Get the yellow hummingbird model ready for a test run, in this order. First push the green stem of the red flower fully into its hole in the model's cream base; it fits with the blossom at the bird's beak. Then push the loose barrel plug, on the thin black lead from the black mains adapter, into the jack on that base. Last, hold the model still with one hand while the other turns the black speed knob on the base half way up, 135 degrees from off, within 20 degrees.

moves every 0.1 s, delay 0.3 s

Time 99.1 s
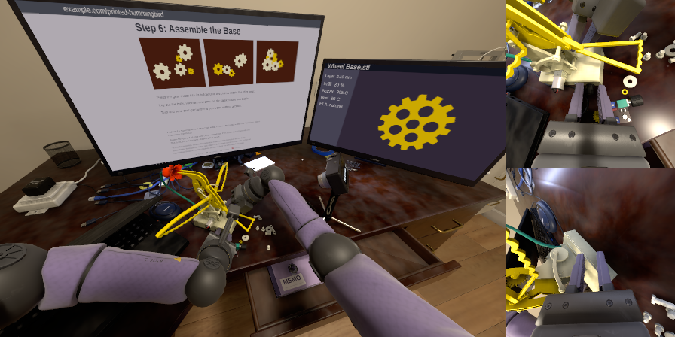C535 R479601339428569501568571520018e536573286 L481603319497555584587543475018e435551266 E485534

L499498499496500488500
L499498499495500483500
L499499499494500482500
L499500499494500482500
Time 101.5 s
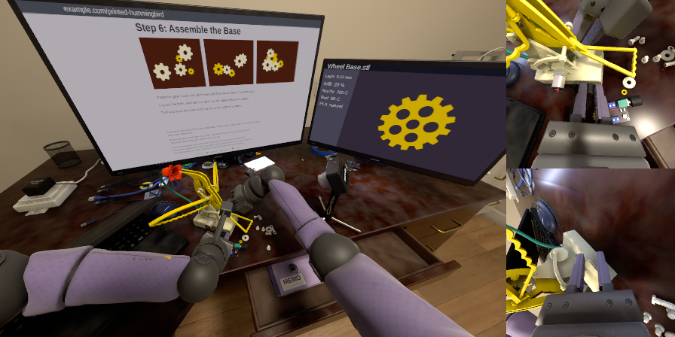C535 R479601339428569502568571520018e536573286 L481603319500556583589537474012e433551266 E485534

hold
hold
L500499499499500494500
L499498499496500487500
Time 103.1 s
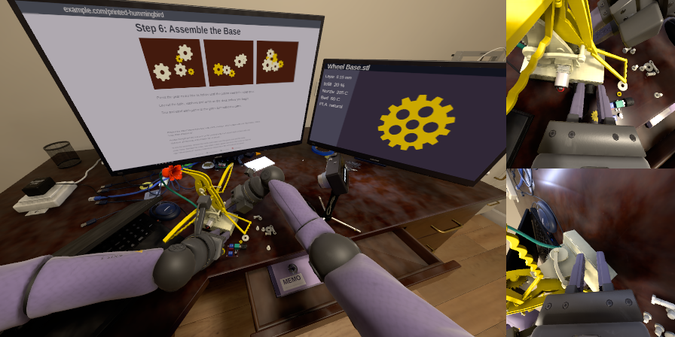C535 R479601339428569502568571520018e536573286 L480603319524561575596497472018e424552259 E485534

hold
L501499499502500506500
L501499498504500513500
L502499498505500517500
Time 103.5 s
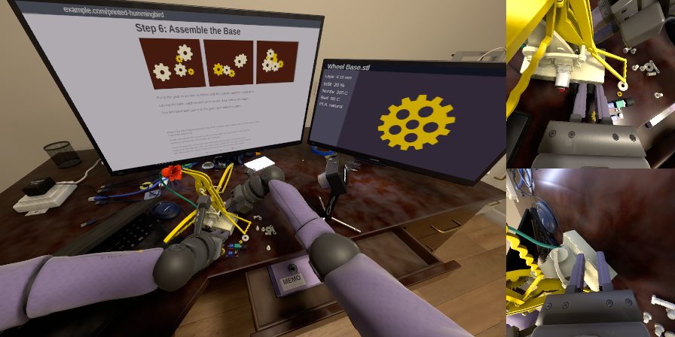C535 R479601339428569502568571520018e536573286 L480603319524562575596497472012e424552259 E485534

L502500499506501518500
L502500499506501517500
L502500499505500517500
L502500499504500514500
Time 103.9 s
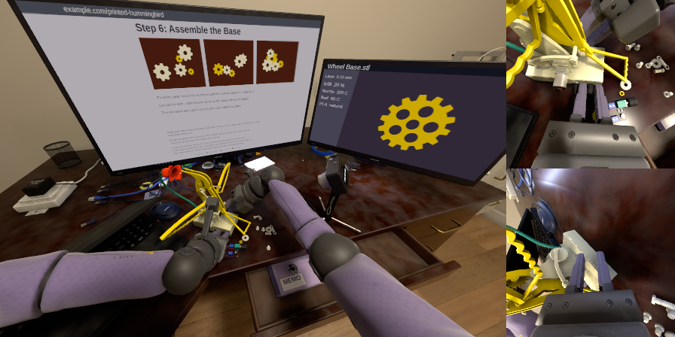C535 R479601339428569501568571520018e536573286 L480603319511560579595518473012e429551263 E485534

L501500499503501509510
L501500499501501504506
hold
L500499499500500500500
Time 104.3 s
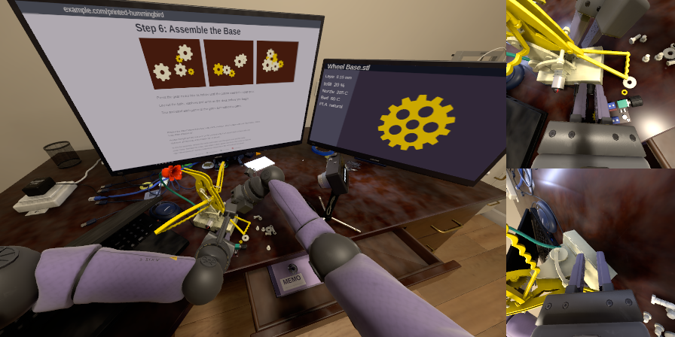C535 R479601339428569501568571520018e536573286 L481603319498555583588541475012e434551266 E485534

hold
L500499499498500495500
L499498499496500487500
L498498499495500483500
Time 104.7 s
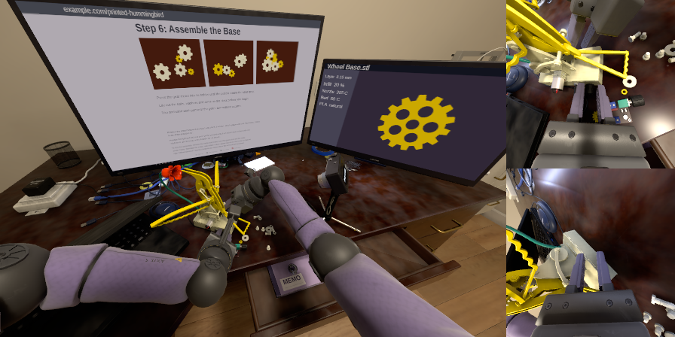C535 R479601339428569502568571520018e536573286 L481603319497555584587543475018e435551266 E485534

L499499499495500482500
L499500499494500482500
L499500499494500482500
L499500500496501486500
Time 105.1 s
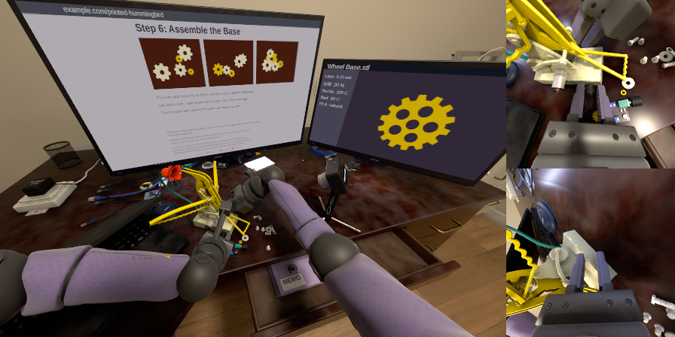C535 R479601339428569501568571520018e536573286 L481603319508559580593524473018e429551263 E485534

L499500500498501491500
L500500499499500496500
hold
L500499499
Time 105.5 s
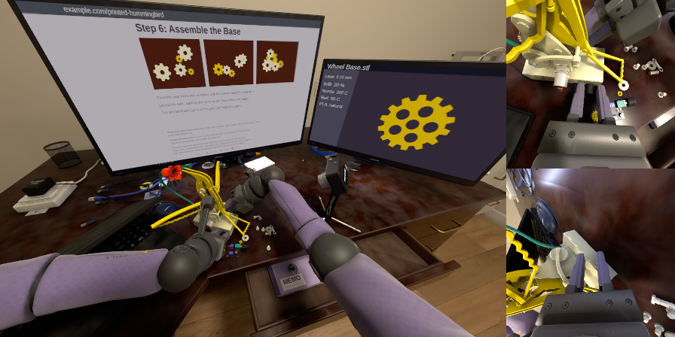C535 R479601339428569501568571520018e536573286 L480603319523561576596499472018e424552259 E485534

L500499499500500500482
hold
hold
hold
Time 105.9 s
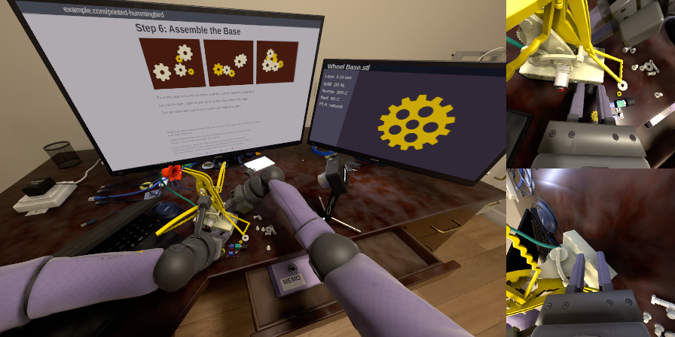C535 R479601339428569502568571520018e536573286 L480603319524561575596497472018e424552259 E485534

hold
hold
hold
hold
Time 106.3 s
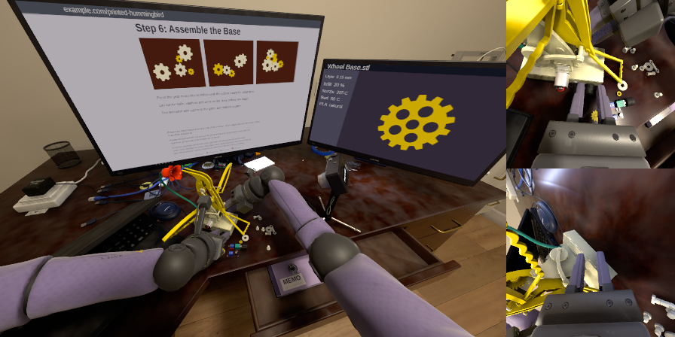C535 R479601339428569501568571520018e536573286 L480603319524562575596497472013e424552259 E485534

L500499499501500502500
L501499499503500509500
L501499499505500515500
L501500499506500518500
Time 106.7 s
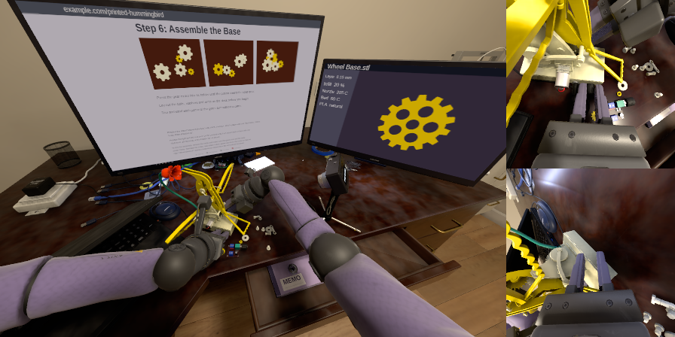C535 R479601339428569501568571520018e536573286 L480603319524561575596497472012e424552259 E485534

L502500499506500518500
L502500499505500518500
L502500499505501516500
L501500499503501511500
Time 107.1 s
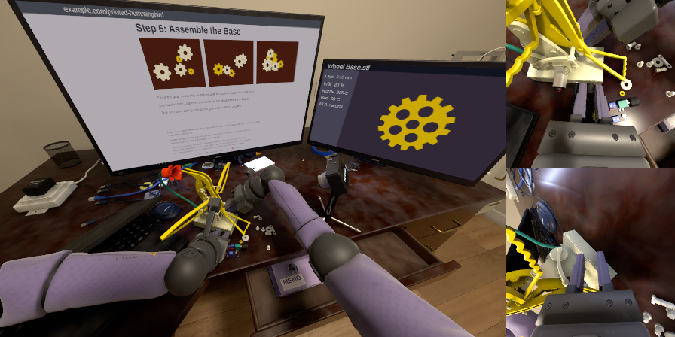C535 R479601339428569502568571520018e536573286 L480603319509559580594522473012e430551263 E485534

L501500499502501506500
hold
hold
hold
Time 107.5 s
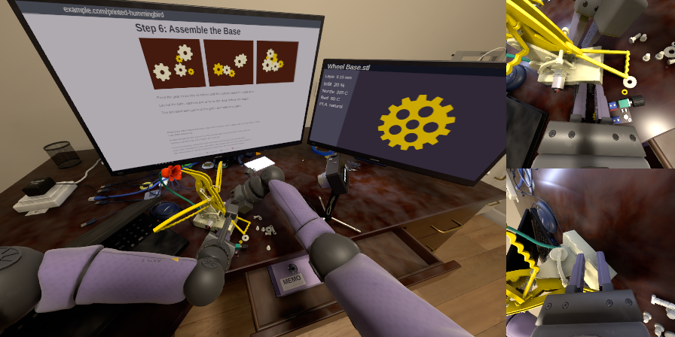C535 R479601339428569502568571520018e536573286 L481603319497555583587542475012e434551266 E485534

hold
hold
L500500499500500500510
L500500499500500500506
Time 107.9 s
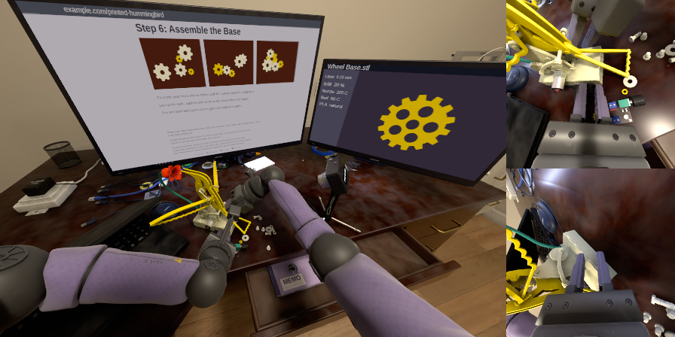C535 R479601339428569502568571520018e536573286 L481603319497555584587543475012e435551266 E485534

hold
hold
hold
hold
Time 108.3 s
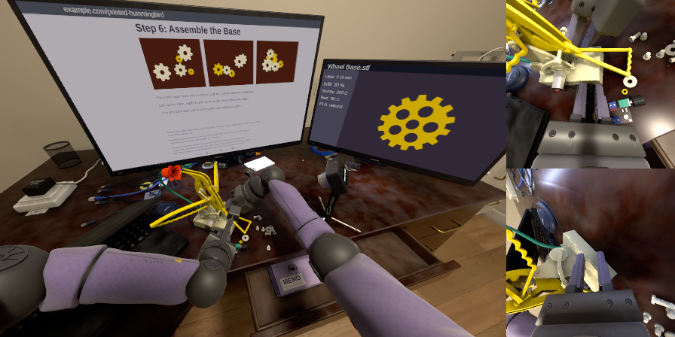C535 R479601339428569502568571520018e536573286 L481603319497554584587543475012e434551266 E485534

hold
L500499499
hold
hold
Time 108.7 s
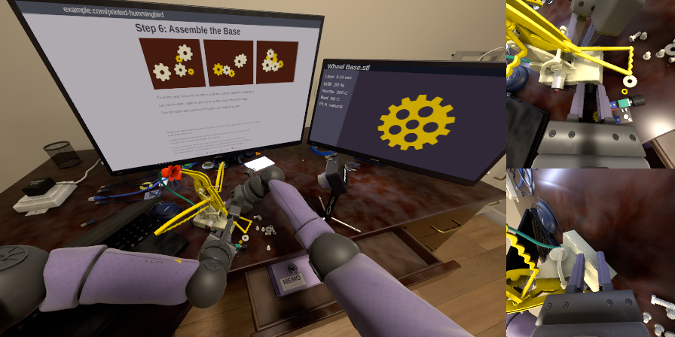C535 R479601339428569502568571520018e536573286 L481603319497555584587543475018e434551266 E485534

L500499499
L500498497
L500496494e500495501
L498495492499500497500
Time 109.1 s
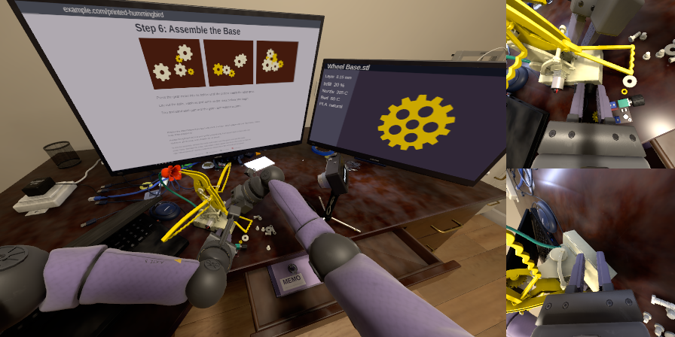C535 R479601339428569502568571520018e536573286 L481603319497555584587543475018e434551266 E485534

L497494491497500494500
L496493490497500491500
L495492488497500489500
L495491488497500489500
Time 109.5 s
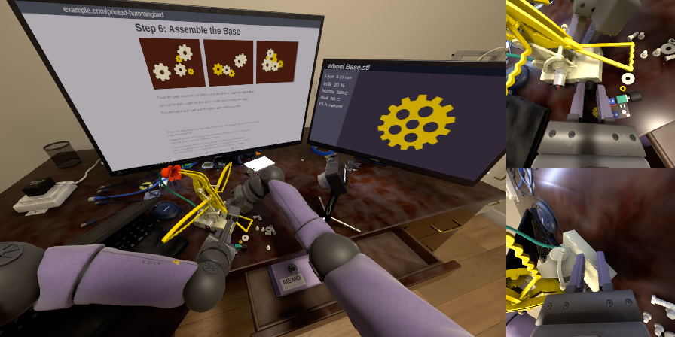C535 R478601339428569502568571520018e536573286 L480601317499556583588540474018e432549265 E485534

L495492489497500490500
L497495494498500494500
hold
L501500499
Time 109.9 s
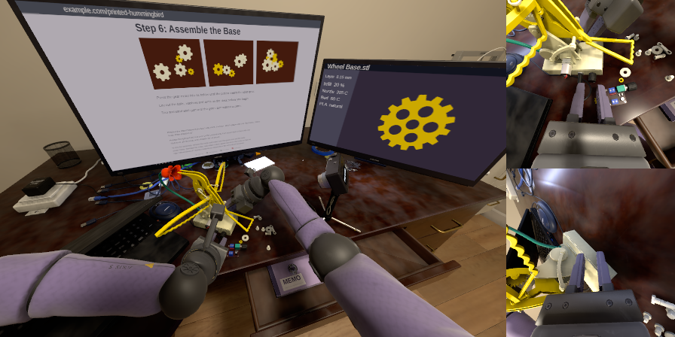C535 R479601339428569502568571520018e536573286 L478598312508559580593524473018e424547260 E485534

hold
hold
hold
hold
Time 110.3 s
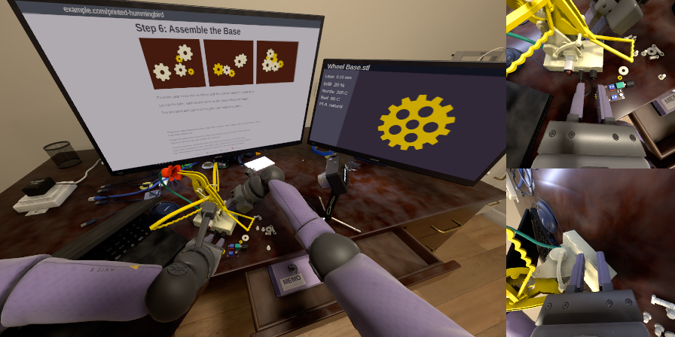C535 R479601339428569502568571520018e536573286 L478597311510560580594521473018e424547260 E485534

hold
hold
hold
hold
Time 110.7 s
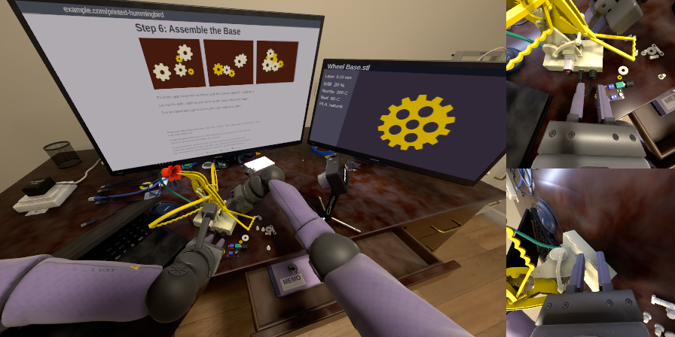C535 R479601339428569502568571520018e536573286 L478597311510560580594521473018e424547260 E485534

hold
hold
hold
hold
